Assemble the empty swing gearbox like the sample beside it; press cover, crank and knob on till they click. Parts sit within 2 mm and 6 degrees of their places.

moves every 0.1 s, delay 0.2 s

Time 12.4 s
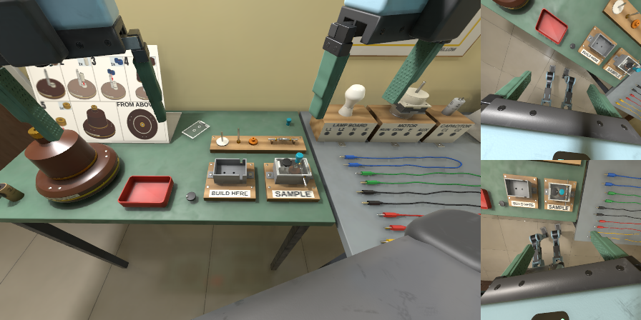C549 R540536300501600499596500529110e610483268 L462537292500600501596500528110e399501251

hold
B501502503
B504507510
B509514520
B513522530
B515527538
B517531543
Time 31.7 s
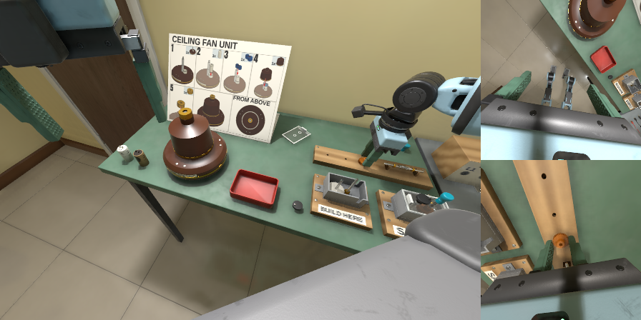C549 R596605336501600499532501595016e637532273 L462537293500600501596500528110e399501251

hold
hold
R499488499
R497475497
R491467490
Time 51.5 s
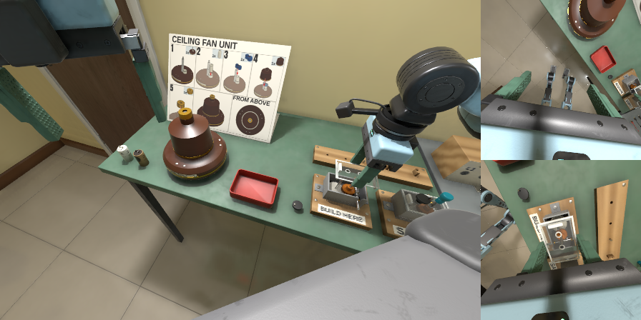C549 R569587308501600499532500595059e637532273 L462537292500600501596500528110e399502251

hold
hold
hold
R499502500
R500503500501499500500
R500504500
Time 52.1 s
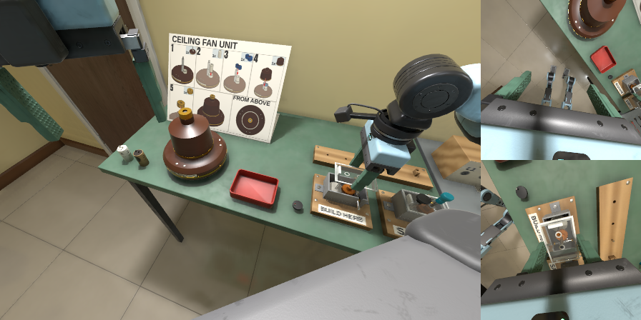C549 R569588308501600499533501594059e637532273 L462537292500600501596500528110e399501251

R500505500500500500500
R500506500
R500505500
R500505500
R500506500
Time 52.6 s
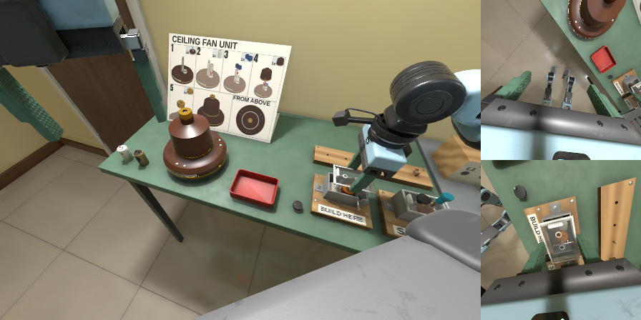C549 R569591308501600500532500595059e637532273 L462537292500600501596500528110e399501251

R500506500
R500505500
R500505500
R500505500
R500505500
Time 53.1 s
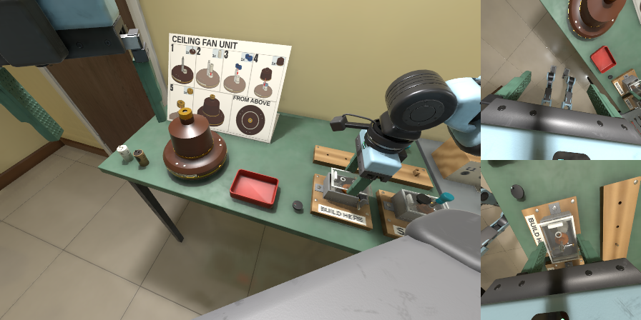C549 R569594308501600500532500595059e637533274 L462537292500600501596500528110e399501251

R500506500
R500506500
R500505500
R500505500
R500506500
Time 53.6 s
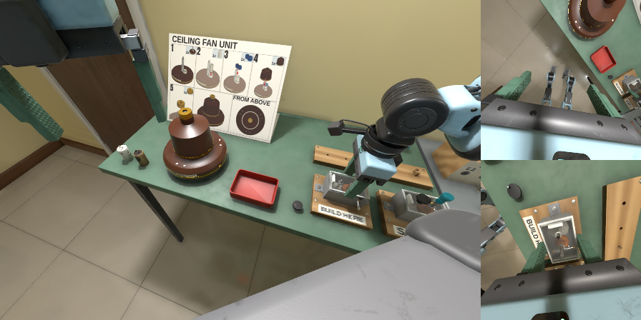C549 R569597308501600500532500595059e637533274 L462537292500600501596500528110e399501251

R500508500
R500511500
R500513500
R500501501500500500500
hold
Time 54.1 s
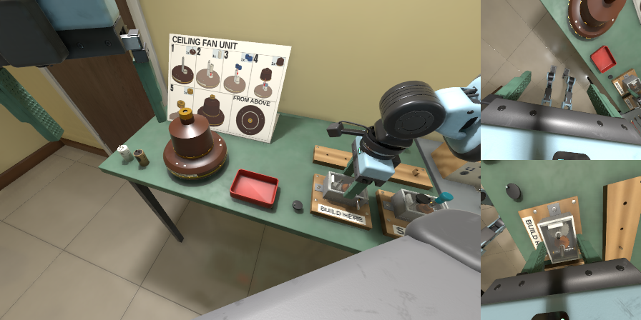C549 R569598309500600499532500595059e637533275 L462537293500600501596500528110e399502252

hold
hold
hold
hold
R500500500
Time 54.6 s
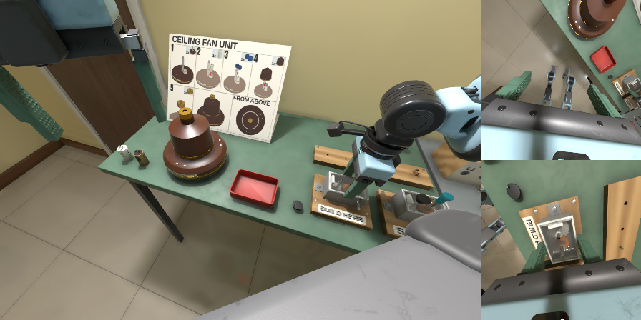C549 R569598308500600499532500595059e637533274 L462537292500600501596500528110e399501251

R500499500
R500498500
hold
R500499500
hold
hold
R500499500
R500498500
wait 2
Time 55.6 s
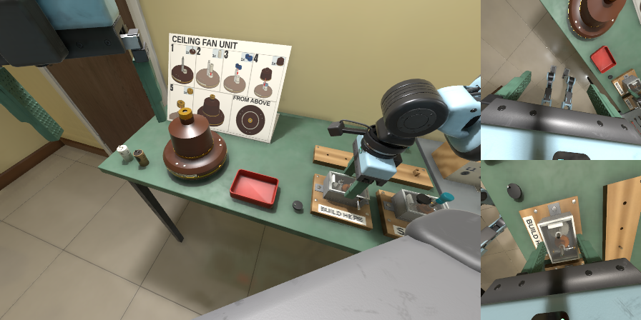C549 R569597308500600499532500595059e637533274 L462537292500600501596500528110e399501251

hold
R500497500
R500494500
hold
R500499500
hold
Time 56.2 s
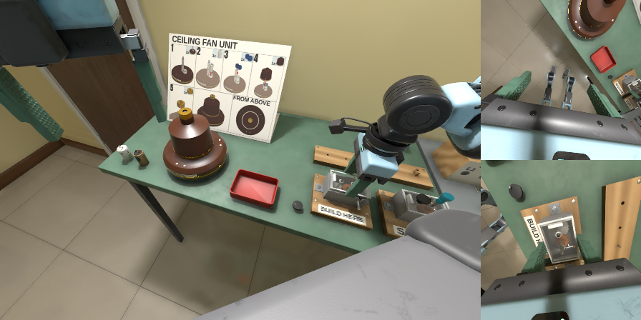C549 R569595308500600500532500595059e637533274 L462537292500600501596500528110e399501251

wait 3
R500501500
R500503500
R500505500
R500505500
R500505500
R500505500
